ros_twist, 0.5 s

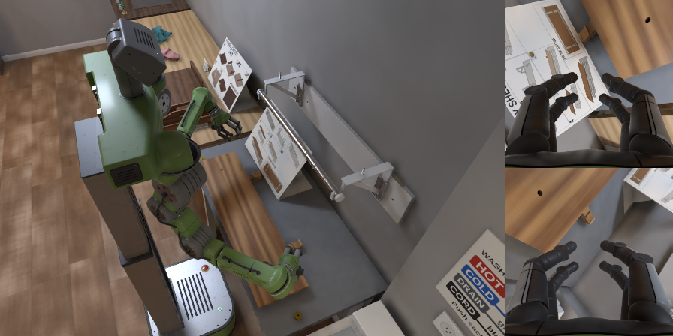R 402 -347 984, 54 47 -69, 36 62 70, 34, tips 19 -25 146, 18 25 146, -18 25 146, -18 -25 146. L 438 358 993, 46 -32 -83, -66 50 -56, 34, tips 19 25 146, 18 -25 146, -18 -26 146, -18 25 146. Base. Camera 18 -852 2144, 27 62 -74, 92 -39 0

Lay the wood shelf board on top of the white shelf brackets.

right_twist: {linear: {x: -0.153, y: -0.133, z: -0.163}, angular: {x: 0.34, y: 0.05, z: -0.04}}
right_gripper: {position: 0.034}
right_thumb: {thumb_x: 0.000, thumb_y: 0.000, thumb_z: 0.000}
right_index: {index_x: 0.000, index_y: 0.000, index_z: 0.000}
right_middle: {middle_x: 0.000, middle_y: 0.000, middle_z: 0.000}
right_ring: {ring_x: 0.000, ring_y: 0.000, ring_z: 0.000}
left_twist: {linear: {x: -0.143, y: 0.110, z: -0.176}, angular: {x: -0.41, y: -0.34, z: -0.45}}
left_gripper: {position: 0.035}
left_thumb: {thumb_x: 0.000, thumb_y: 0.000, thumb_z: 0.000}
left_index: {index_x: 0.000, index_y: 0.000, index_z: 0.000}
left_middle: {middle_x: 0.000, middle_y: 0.000, middle_z: 0.000}
left_ring: {ring_x: 0.000, ring_y: 0.000, ring_z: 0.000}
cmd_vel: {linear: {x: 0.000, y: 0.000}, angular: {z: 0.000}}
